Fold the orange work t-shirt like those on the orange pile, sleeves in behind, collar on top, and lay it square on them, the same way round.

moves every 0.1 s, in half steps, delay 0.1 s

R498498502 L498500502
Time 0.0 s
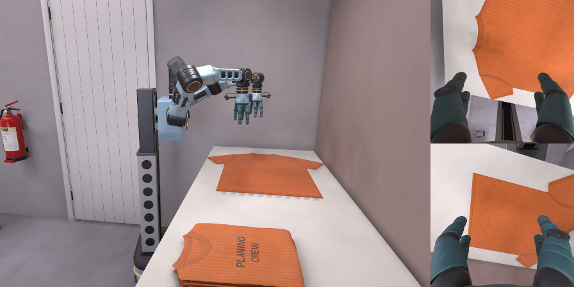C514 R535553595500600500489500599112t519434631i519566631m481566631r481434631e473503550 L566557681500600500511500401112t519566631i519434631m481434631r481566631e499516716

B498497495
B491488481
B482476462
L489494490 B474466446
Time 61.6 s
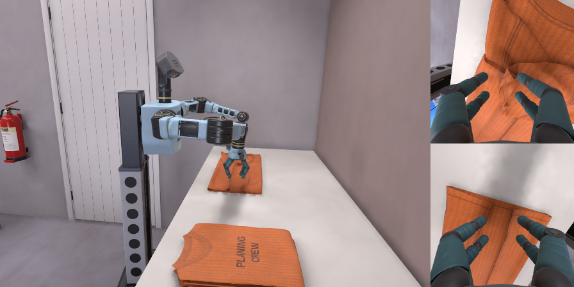C514 R528614559494600500402494481049t518467631i519532631m481533631r481467631e505547488 L533616680472596492592529527046t518531631i519469631m481470631r481531631e475547704

R525504498502458498500 L515530505499502504500
R527504498500458498500 L512534504499500504500
R529504499500458498500 L506532501
R529506499501458496500 L502528500500500502500
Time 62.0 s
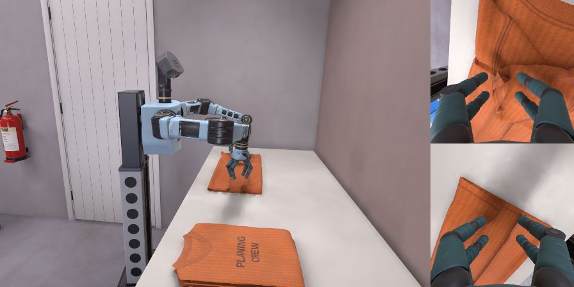C514 R532615559495600499408495460049t518467631i519532631m481533631r481467631e506547489 L536620681468594491591533525046t518531631i519469631m481470631r481531631e481549700

R529506499503456496500 L490520496
R527506498503456496500 L481510493
R529504499502456498500e508500513 L469504491
R529504499500456498500e508498513 L463500490
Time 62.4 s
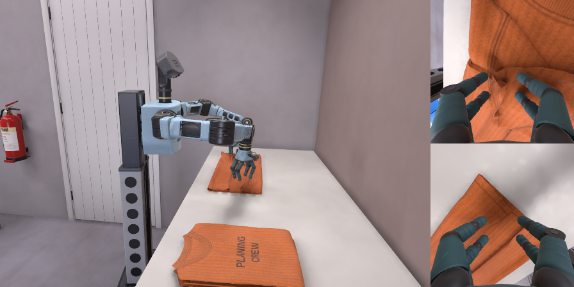C514 R537616559496600499420496440049t518467631i519532631m481533631r481467631e507548491 L536624681467594491590534525046t518531631i519469631m481470631r481531631e481550700

R529504499500456498500e508500513 L457498489
R529506499501458496500e506500511 L456496487
R527506498503458496500 L454496486
R527504498502460498500 L454494486
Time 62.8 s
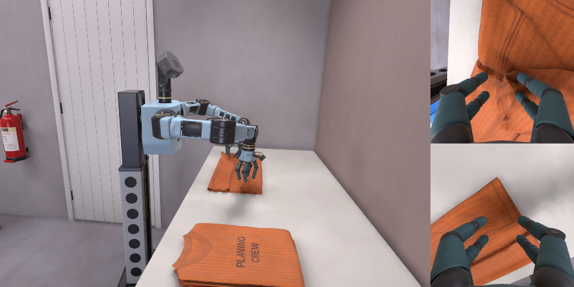C514 R541616559497600498436497423049t518467631i519532631m481533631r481467631e508548493 L530624679467594491591534525046t518531631i519469631m481470631r481531631e477550703

R525504498502460498500 L454494486
R525504498500462498500 L454494486
R525504498500462498500 L454496486
R525504498500464498500 L454496486
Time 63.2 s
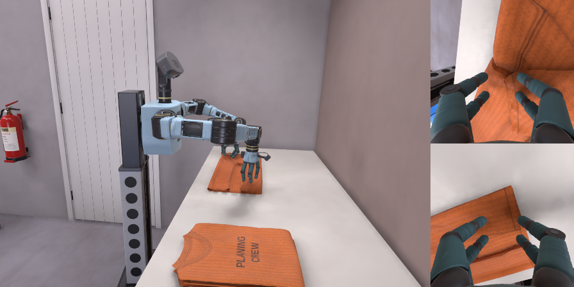C514 R545617559498600499454498411049t518467631i519532631m481533631r481467631e509548494 L523624678467594491591534525046t518531631i519469631m481470631r481531631e471550706

R523504498502466498500 L456492487
R521504497502468498500 L458488487500500500500
R518502499502472498500 L462476488502500490500
R516502499500474498500 L465462488505500481500
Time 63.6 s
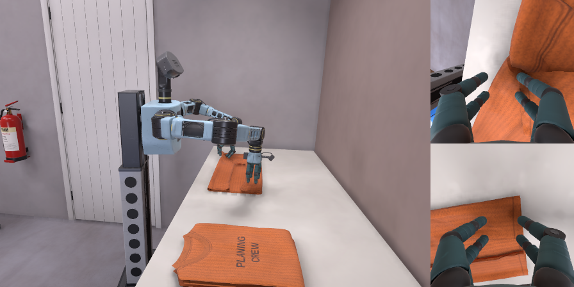C514 R549618559499600499471499404049t518467631i519532631m481533631r481467631e510549495 L517623676467594491591534525046t518531631i519469631m481470631r481531631e466550708

R514502498500476498500 L471448491505500481500
R511502498500478498500 L479440494
L487450496
hold
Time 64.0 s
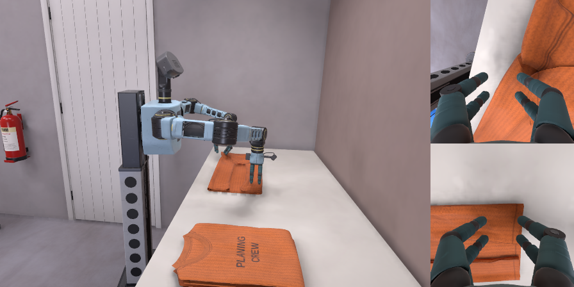C514 R552619559499600499484499401049t518467631i519532631m481533631r481467631e510550497 L512616674476597494593525526046t518531631i519469631m481470631r481531631e458549711

R502500498
hold
hold
hold
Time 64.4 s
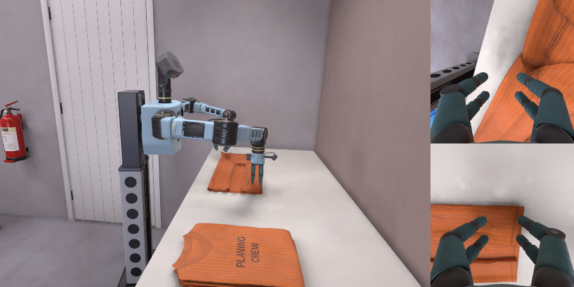C514 R553619559500600500487500401049t518467631i519532631m481533631r481467631e510550497 L512613674476597494593524526046t518531631i519469631m481470631r481531631e456549711

L498498489500504498500t500502500i500498500m500497500r500502500
L498496477499510496500
L498494465499516496500m500498500r500502500
R498500498 L497492459499518496500e519490493
L495492455499520496500e521488493
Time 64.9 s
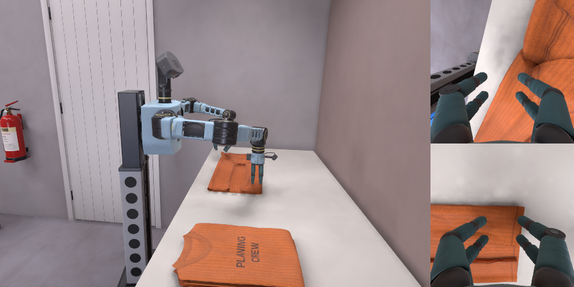C514 R553619559500600500487499401049t518467631i519532631m481533631r481467631e510550497 L512612672478597494595523522049t518533631i519468631m481467631r481532631e457549711

R498502500 L496490451499522494500
L497490447499526494500
L497490443497528493500
R496500497 L496492440497528493500
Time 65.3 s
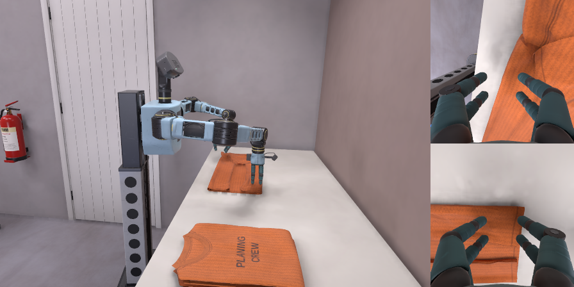C514 R553619559500600500487499401049t518467631i519532631m481533631r481467631e511550497 L511611664480598497597520509049t518533631i519468631m481467631r481533631e461547710

R496502497 L494492436497530491500
L495494434497532491500
L495494432497532491500
L493494430497534491500
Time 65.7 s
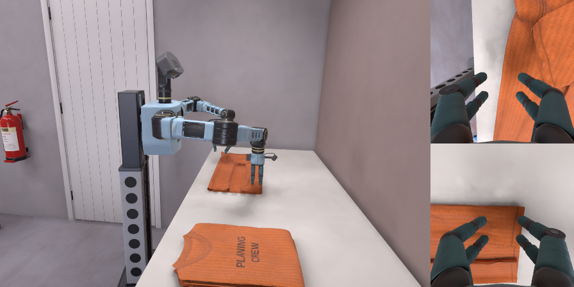C514 R553619559500600500487499401049t518467631i519532631m481533631r481467631e510550497 L511610656483599498598517496049t518533631i519468631m481467631r481533631e465546708

R498502500 L494494428497534491500
L494494426497536491500
L494494424497538491500
L492496424497538491500e554484466
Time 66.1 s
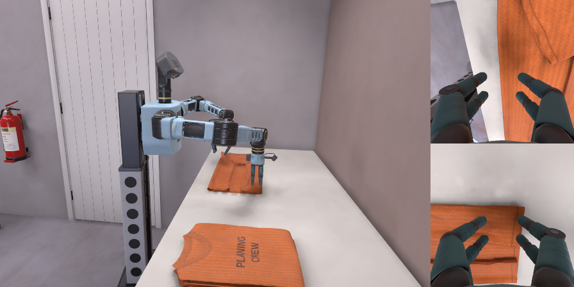C514 R553620559500600500487499401049t518467631i519532631m481533631r481467631e510550497 L511609644488599500596512475049t518533631i519468631m481467631r481533631e474545704

R498502500 L493496422495540491500
L493498422496540489500
L491498421496540489500
L491498421496540489500
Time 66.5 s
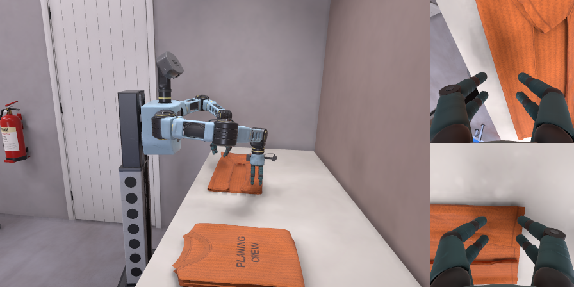C514 R553620559500600500487500401049t518467631i519532631m481533631r481467631e510550497 L510609633492600501590508458049t518533631i519468631m481467631r481533631e480543700

R496502499 L491498421496540489500
L491498419497542491500
L489500419497542493500
R498502500 L489500419499542496500
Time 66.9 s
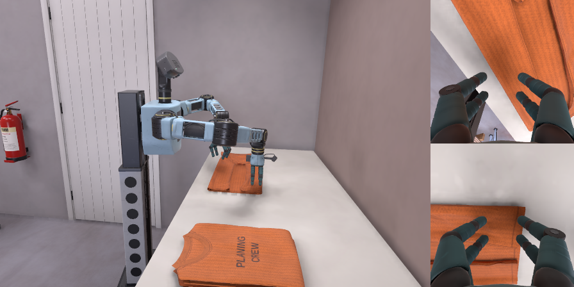C514 R552621559500600500487499401049t518467631i519532631m481533631r481467631e510550497 L509609620498600501578502437049t518533631i519468631m481467631r481533631e491541691

L489502417498542498500
R498502500 L489502417498542498500e551494427
L490506415498542500500
L488506415498542500500
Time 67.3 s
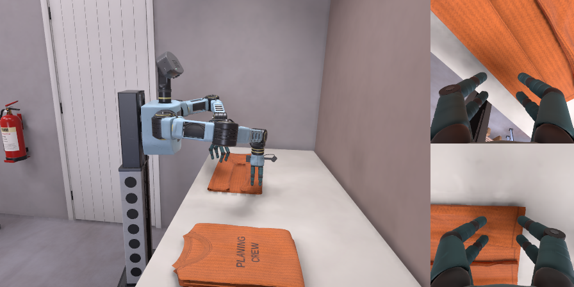C514 R552621559500600500487500401049t518467631i519532631m481533631r481467631e511551497 L508609609499600501564501423049t518533631i519468631m481467631r481533631e497541683

R498502500 L488508415498542500500
L487510417498542500500
R498502502 L489512419498542500500
L488512423498542500500
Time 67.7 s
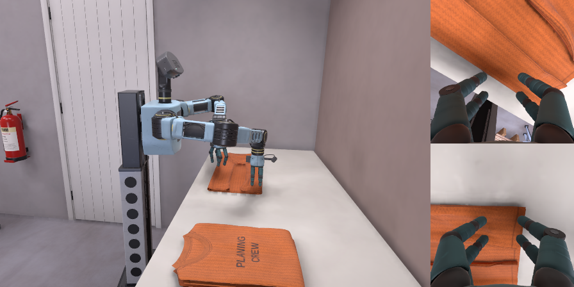C514 R552621559500600500487500401049t518467631i519532631m481533631r481467631e511551497 L507610596500600501545501411049t518533631i519468631m481467631r481533631e504541670

R496500501 L490512425498540500500
L489514431498538500500
R496502499 L490514436498538500500
L491516442498536498500
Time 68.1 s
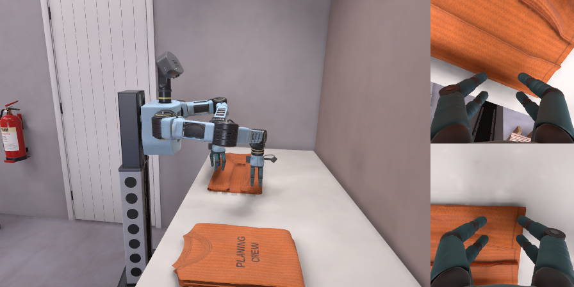C514 R552622559500600500487500401049t518467631i519532631m481533631r481467631e511551497 L506613584499600501525501403049t518533631i519468631m481467631r481533631e508543659

R498502502 L491514446498536498500
L492516452498534500500
L491516456500532500500
R498500502 L494516463500528500500
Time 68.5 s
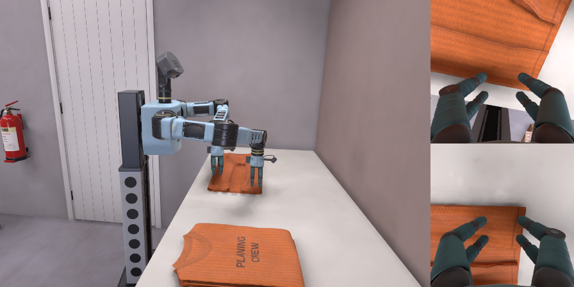C514 R552622559500600500487500401049t518467631i519532631m481533631r481467631e511551497 L505615575500600500506500400049t518533631i519468631m481467631r481533631e509545650

L493516466500524500500
L494516473498516500500
R498500502 L494518477498512500500
R498502502 L495520481
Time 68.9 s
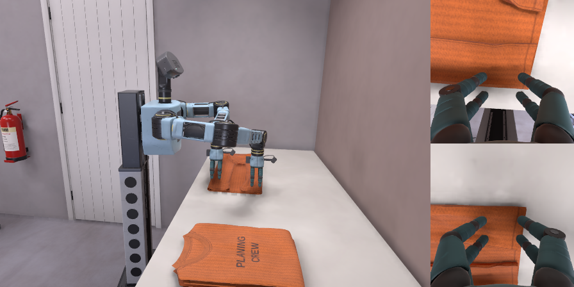C514 R552622559500600500487500401049t518467631i519532631m481533631r481467631e511551497 L504618570499600501493501400049t518533631i519468631m481467631r481533631e510547644

L495522483498506498500
L496520485
L496518487500506500500
L497512493500504500500
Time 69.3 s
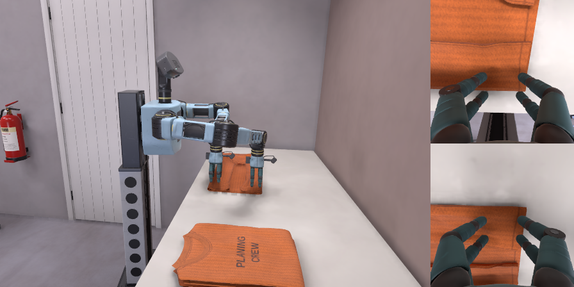C514 R552623559500600500487500401049t518467631i519532631m481533631r481467631e511551497 L503621566500600500489500401049t518533631i519468631m481467631r481533631e510549640

L496508497
hold
hold
hold
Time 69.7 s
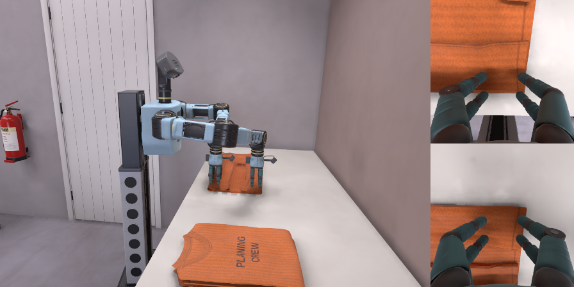C514 R552623559500600500487500401049t518467631i519532631m481533631r481467631e511551497 L503623565500600500487500401049t518533631i519468631m481467631r481533631e510550639

hold
hold
hold
R497498504 L499498504
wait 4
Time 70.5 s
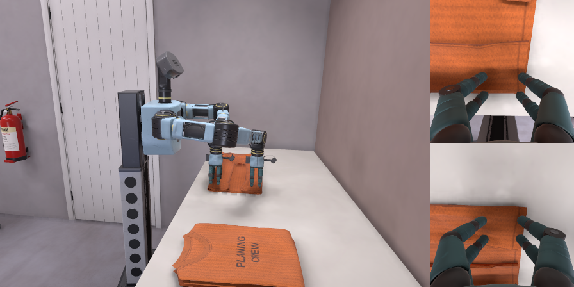C514 R552623559500600500487500401049t518467631i519532631m481533631r481467631e511551497 L503623566500600500487500401049t518533631i519468631m481467631r481533631e510550640

R498502502 L498502502
R498506502 L498506502
R498512502 L498512502
R497514504 L500514502
R497516504 L500518502
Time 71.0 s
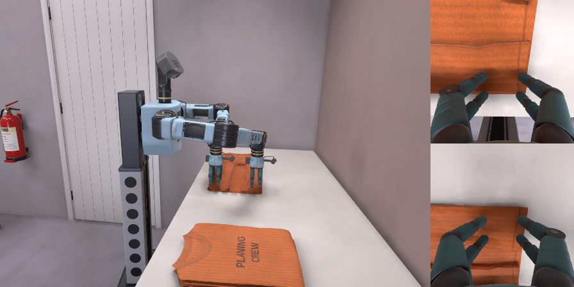C514 R552624559500600500487500401049t518467631i519532631m481533631r481467631e511552497 L503624566500600500487500401049t518533631i519468631m481467631r481533631e510550640

R497518504 L502518502
R496520501 L500520502
R496520501 L502520502
R496520501 L500520502
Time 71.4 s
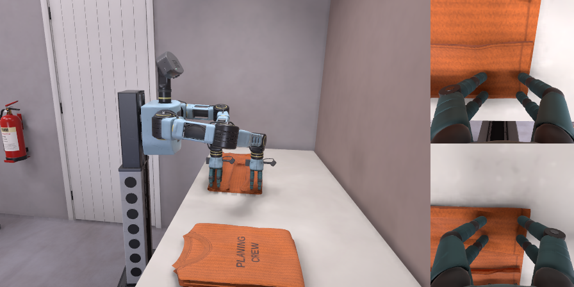C514 R552627560500600500487500401049t518467631i519532631m481533631r481467631e511553498 L504627566500600500487500401049t518533631i519468631m481467631r481533631e510552639

R497518504 L500518502
R497516504 L500516502
R497512504 L500514502
hold
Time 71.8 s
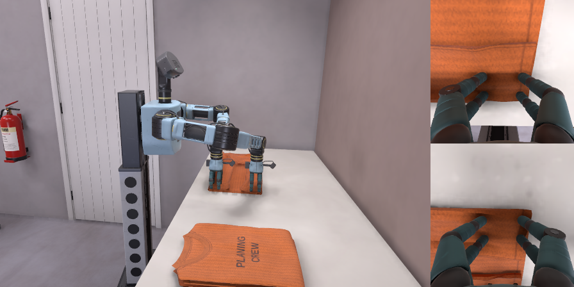C514 R552629560500600500487500401049t518467631i519533631m481533631r481467631e511554498 L504629566500600500487500401050t518533631i519467631m481467631r481533631e509553639

hold
hold
Rt500504500i500494500m500494500r500506500 Lt500496499i500507499m500507499r500493499
Rt500512498i500481496m500481496r500519496 Lt500487498i500520496m500520496r500480496
R498506500t500520495i500469491m500469491r500530491 Lt500479495i500531490m500531490r500469490
